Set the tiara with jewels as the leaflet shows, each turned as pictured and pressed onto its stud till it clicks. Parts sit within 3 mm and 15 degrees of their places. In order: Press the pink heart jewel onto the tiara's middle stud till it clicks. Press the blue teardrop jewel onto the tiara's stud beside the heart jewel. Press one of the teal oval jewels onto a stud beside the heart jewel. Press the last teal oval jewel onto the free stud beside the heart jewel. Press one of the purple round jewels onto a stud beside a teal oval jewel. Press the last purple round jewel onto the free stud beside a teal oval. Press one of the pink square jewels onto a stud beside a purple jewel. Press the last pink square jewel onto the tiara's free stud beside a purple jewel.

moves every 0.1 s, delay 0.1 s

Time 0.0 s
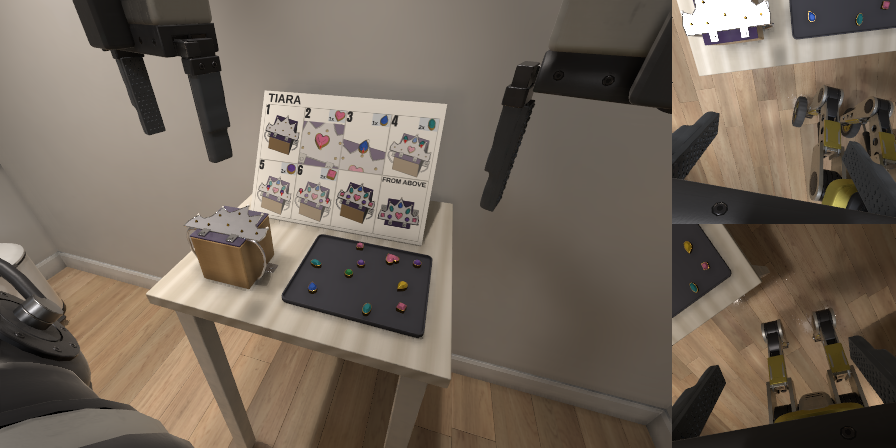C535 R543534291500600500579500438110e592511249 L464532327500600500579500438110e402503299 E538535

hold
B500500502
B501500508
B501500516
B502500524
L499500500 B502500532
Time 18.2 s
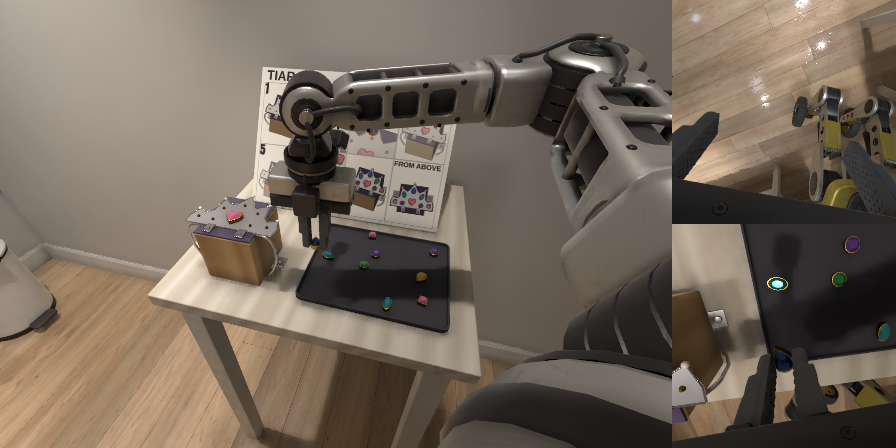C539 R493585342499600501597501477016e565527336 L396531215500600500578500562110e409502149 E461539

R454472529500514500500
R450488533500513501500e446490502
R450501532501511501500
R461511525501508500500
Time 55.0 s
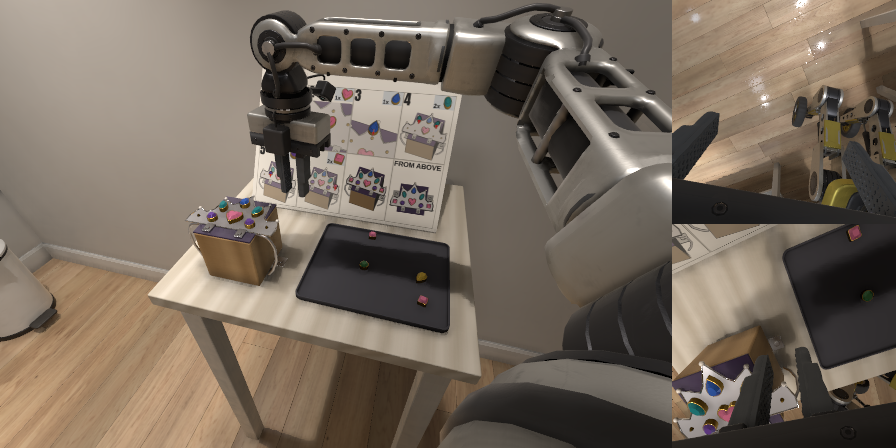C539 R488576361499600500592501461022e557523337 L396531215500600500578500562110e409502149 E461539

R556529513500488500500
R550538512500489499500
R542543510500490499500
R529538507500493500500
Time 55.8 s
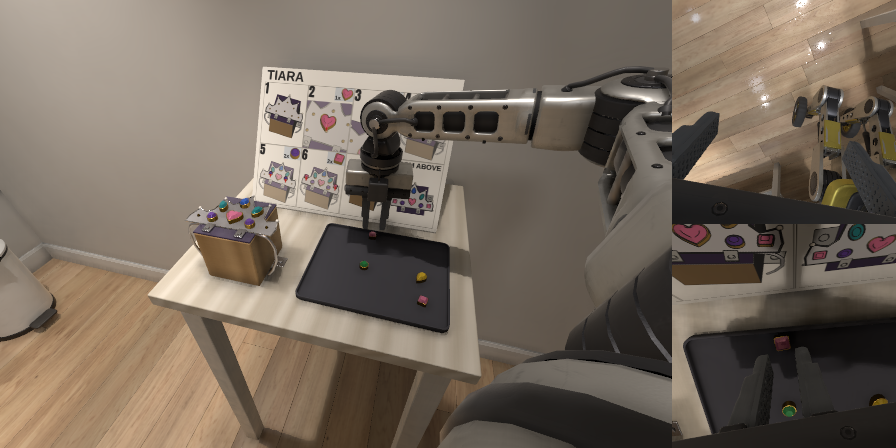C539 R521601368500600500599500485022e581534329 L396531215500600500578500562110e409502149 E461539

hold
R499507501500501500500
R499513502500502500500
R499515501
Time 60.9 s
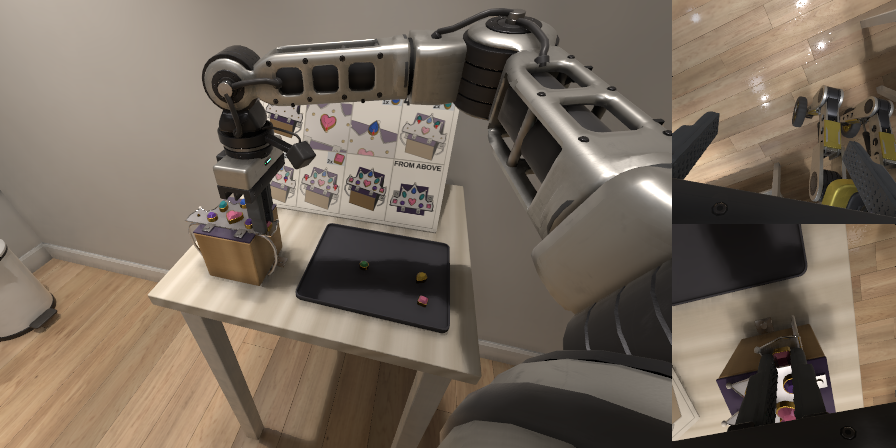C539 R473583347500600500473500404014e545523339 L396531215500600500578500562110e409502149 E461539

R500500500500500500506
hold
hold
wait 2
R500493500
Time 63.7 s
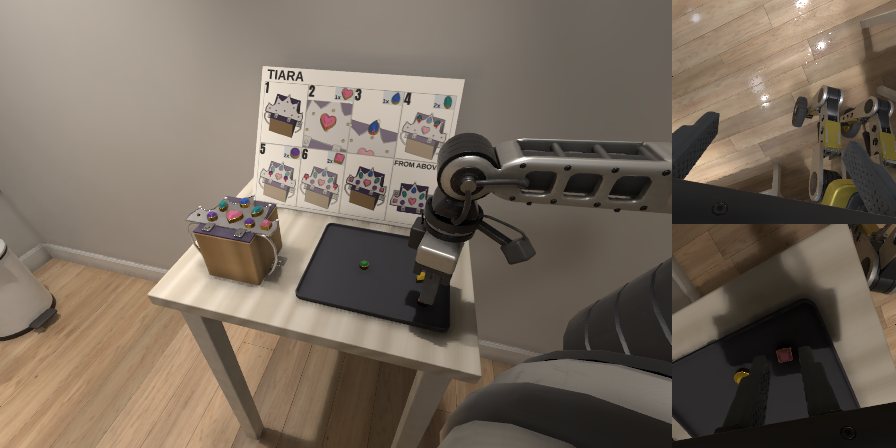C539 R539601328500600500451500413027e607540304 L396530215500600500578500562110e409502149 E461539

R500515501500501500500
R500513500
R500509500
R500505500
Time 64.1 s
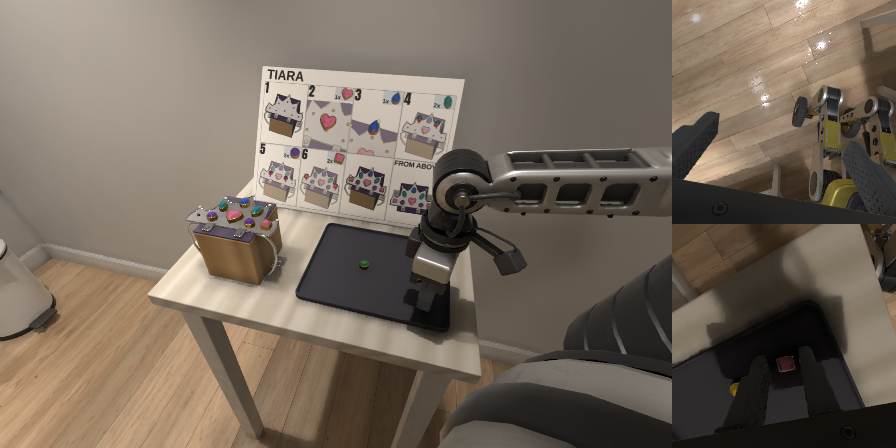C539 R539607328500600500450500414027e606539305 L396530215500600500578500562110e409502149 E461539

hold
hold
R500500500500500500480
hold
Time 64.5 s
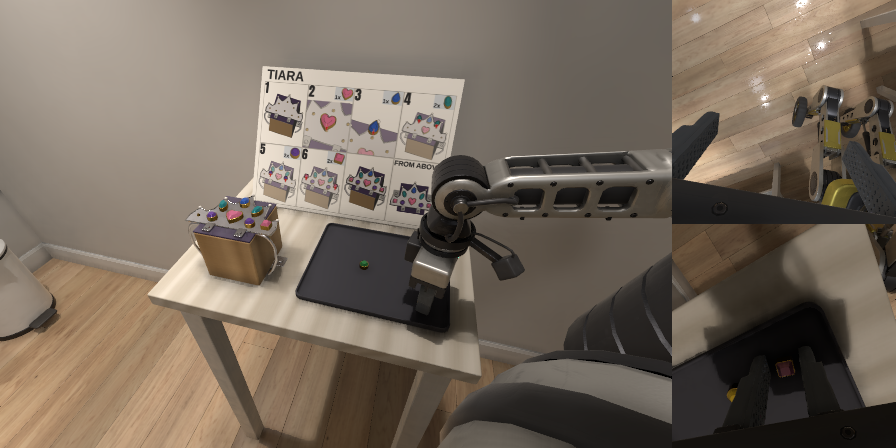C539 R539608328500600500450500414027e606539306 L396530215500600500578500562110e409502149 E461539

hold
hold
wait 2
R497487501
R492473502
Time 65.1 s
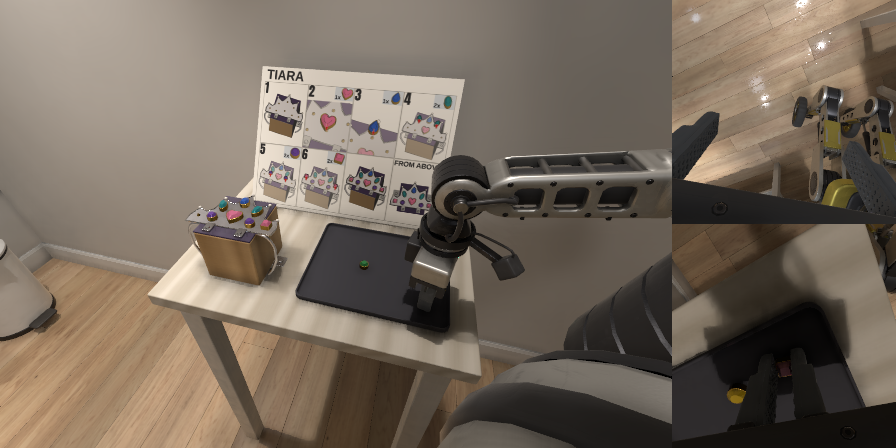C539 R539608328500600500449500414014e606539306 L396530215500600500578500562110e409502149 E461539

R478464506500498500500
R463461510500496500500
R452463514500496500500
R447468515500496500500e451476543
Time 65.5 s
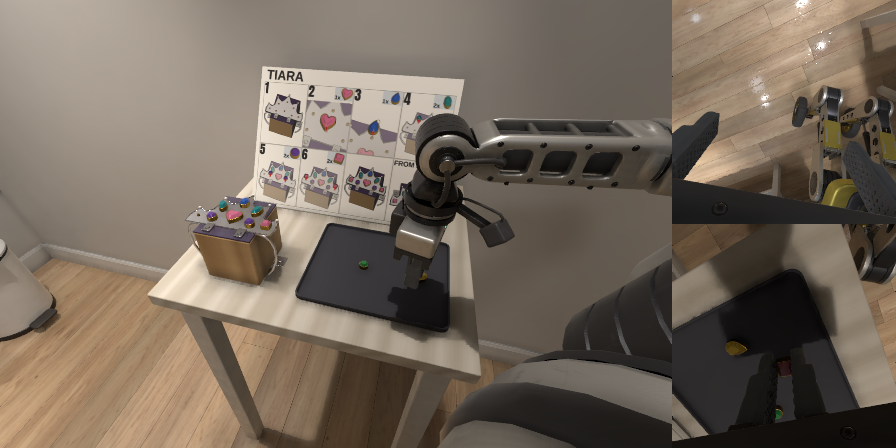C539 R530594331500600500452500412014e600536314 L396530215500600500578500562110e409502149 E461539

R444474515500495500500e448473538
R442478516500495500500e444474532
R441482516500495501500e443478525
R440485516500494501500
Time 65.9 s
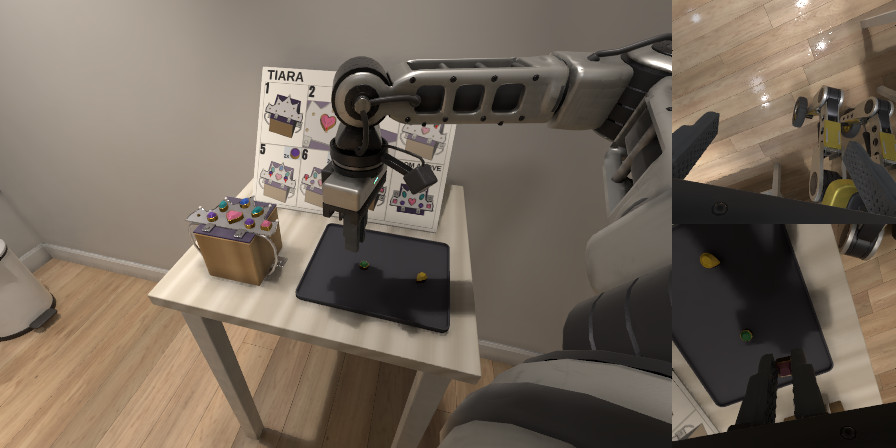C539 R506582338501600500458500409014e577526331 L396531215500600500578500562110e409502149 E461539

R440487517501494501500
R439489517501495501500
R439492517501495501500
R439495517500495500500
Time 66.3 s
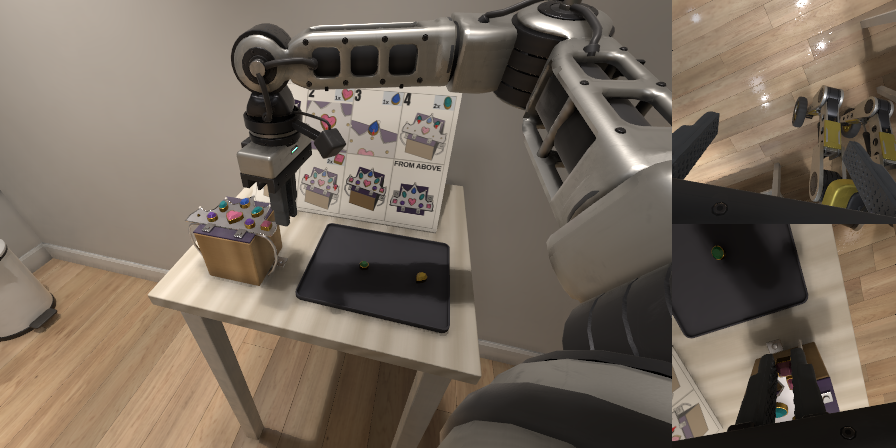C539 R480576345500600500465500406014e552520337 L396531215500600500578500562110e409502149 E461539

R439498518500495500500
R441501517501496501500
R454505514501497501500
R470507510
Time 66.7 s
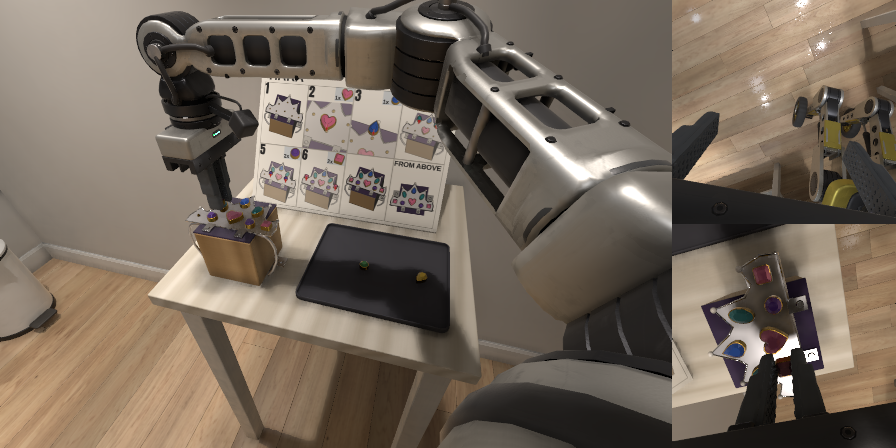C539 R454575352500600499472499404014e524520335 L396531215500600500578500562110e409502149 E461539

R486506506
R496502503
hold
hold
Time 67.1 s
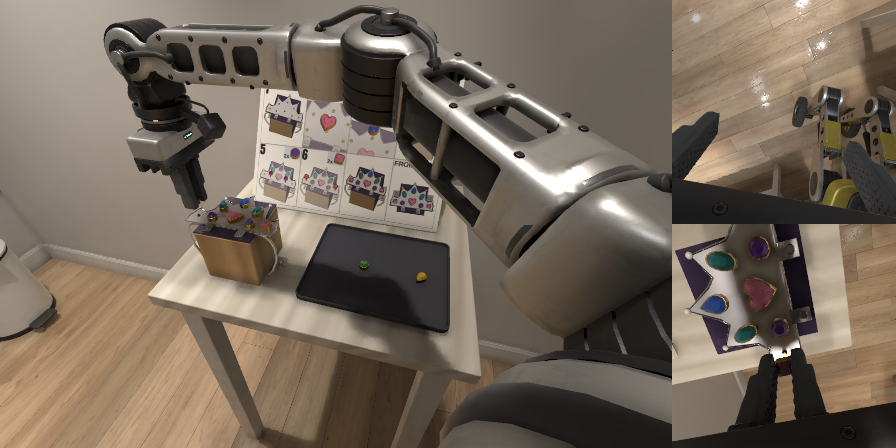C539 R445577354500600500473500404014e514522333 L396531215500600500578500562110e409502149 E461539

hold
hold
R500501501
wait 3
R500505500
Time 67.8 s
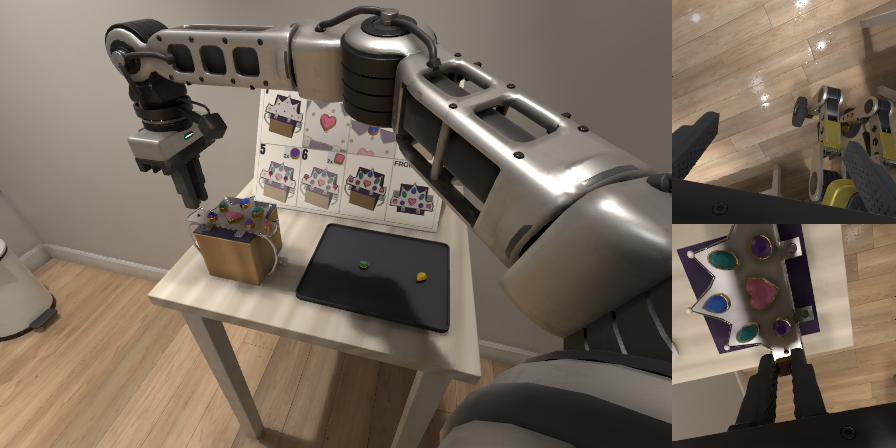C539 R446577355500600500473500404014e514522333 L396531215500600500578500562110e409502149 E461539

R500511500
R500512500
R500508500
R500506500
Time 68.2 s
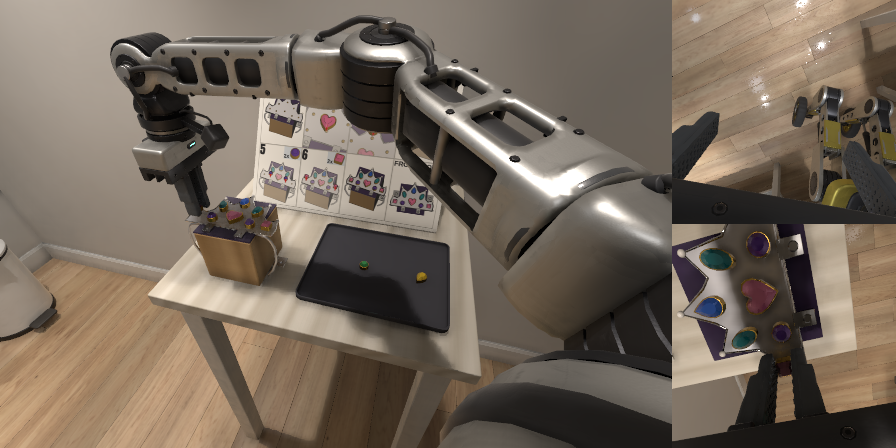C539 R445581355500600500473500404014e514524333 L396531215500600500578500562110e409502149 E461539

R500506500
R500506500
R500505500
hold
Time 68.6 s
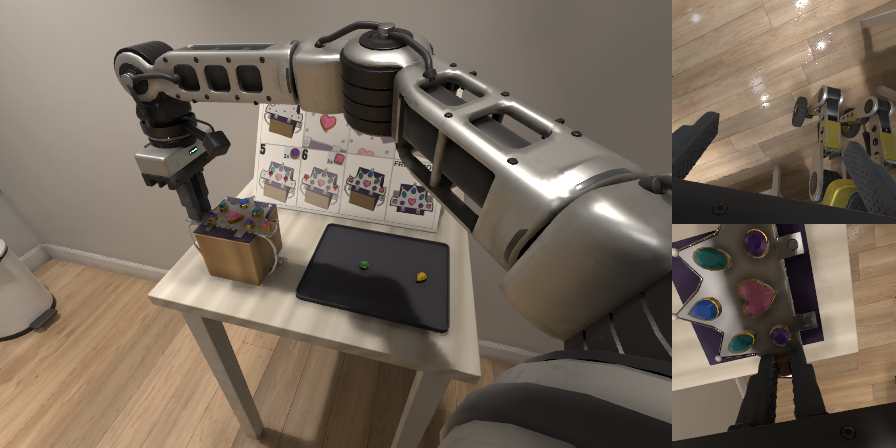C539 R445583355500600500473500404014e514525333 L396531215500600500578500562110e409502149 E461539

hold
R500504501
hold
hold
R500501501
R500499501
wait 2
R500500501501500500514
R500500501501500500506
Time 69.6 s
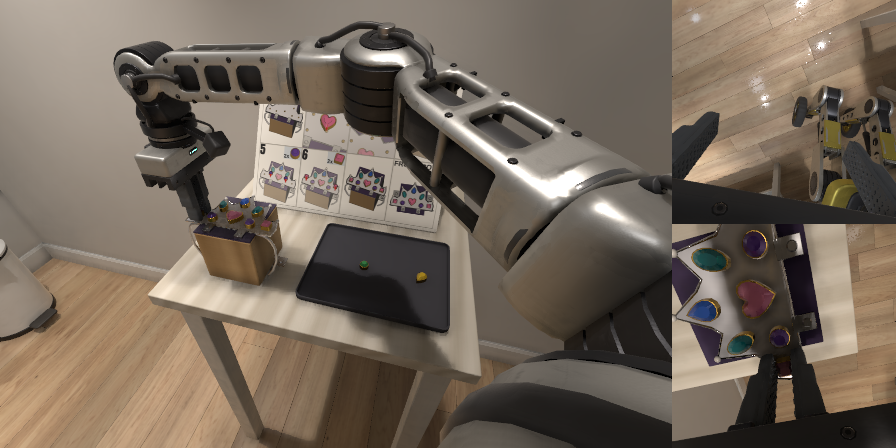C539 R446583354500600500473500404014e514525333 L396531215500600500578500562110e409502149 E461539

hold
R500500500
hold
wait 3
R500493500
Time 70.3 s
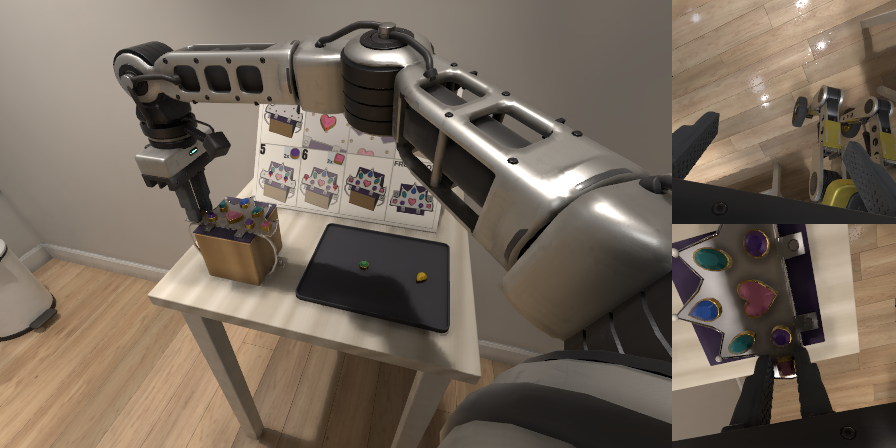C539 R446583355500600501473501404020e515525333 L396531215500600500578500562110e409502149 E461539

R500485500
R500475500
R500468500500500500540
R500458502499500500540
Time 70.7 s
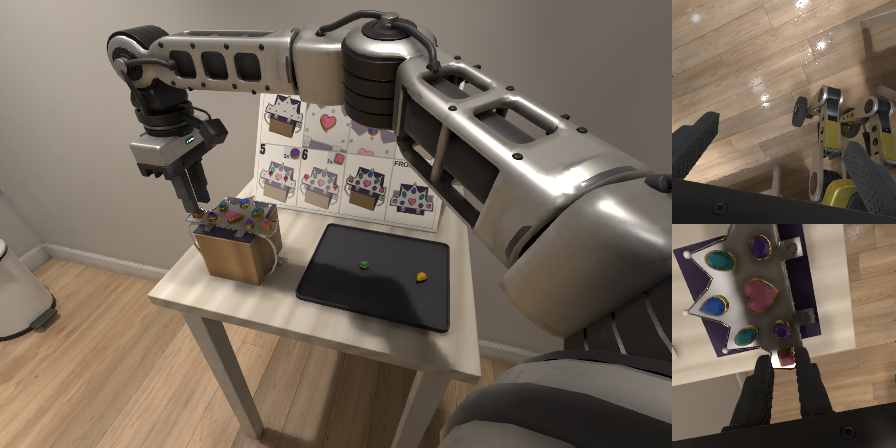C539 R446577355500600501473501404020e515522333 L396531215500600500578500562110e409502149 E461539

R499453503499500500540
R499461504500499500531
R499474504
R499487502
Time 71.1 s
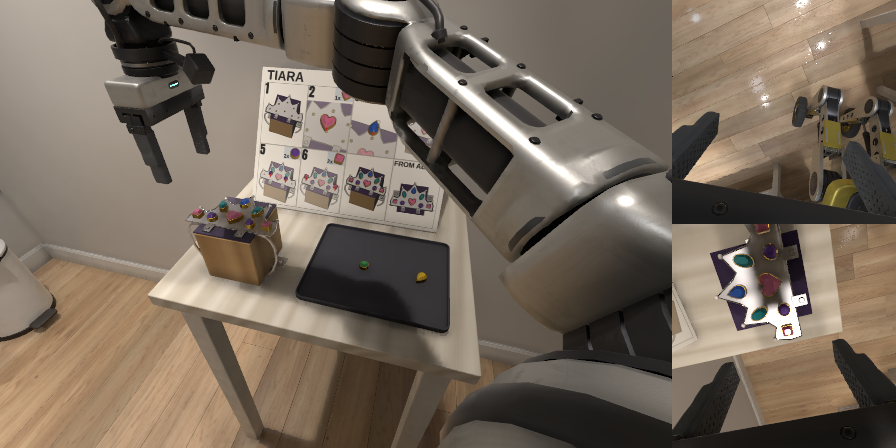C539 R445559356500600500473500404090e512515330 L396531215500600500578500562110e409502149 E461539

R500496501
hold
hold
hold
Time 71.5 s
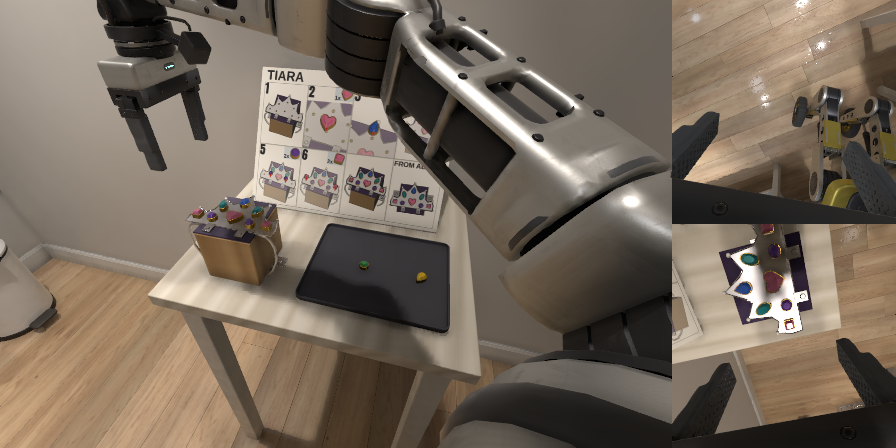C539 R445556356500600500474500404090e511514329 L396531215500600500578500562110e409502149 E461539

hold
hold
hold
hold
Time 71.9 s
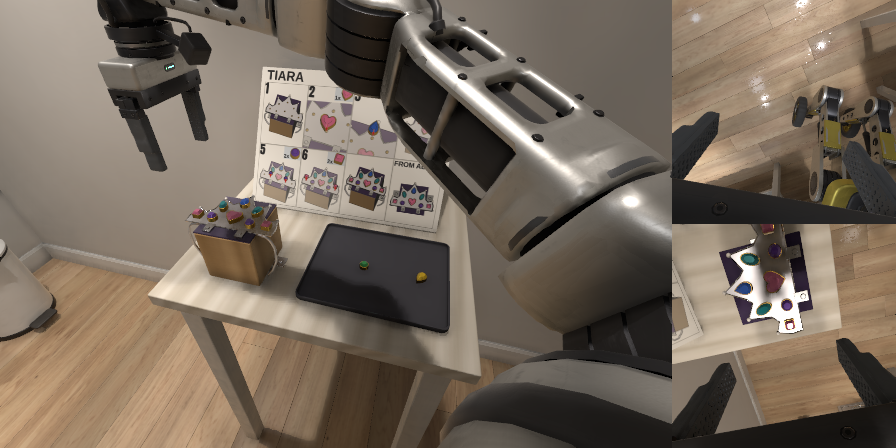C539 R445556357500600500474500404090e511514329 L396531215500600500578500562110e409502149 E461539

hold
hold
hold
hold
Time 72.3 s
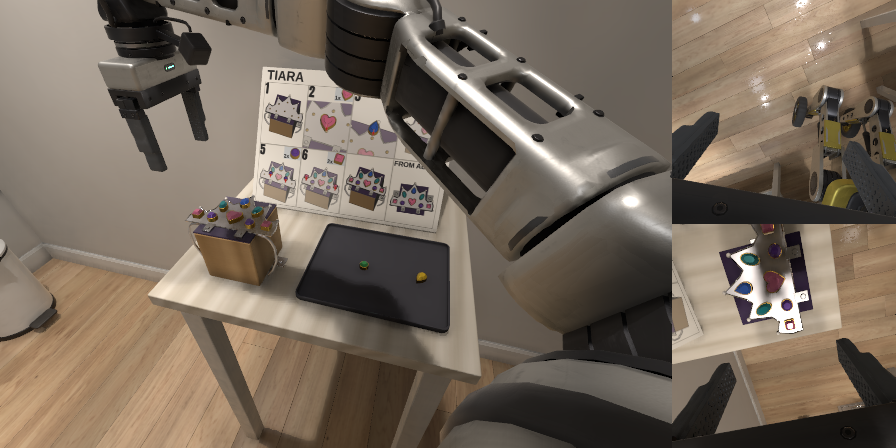C539 R445556357500600500474500404090e511514329 L396531215500600500578500562110e409502149 E461539

done
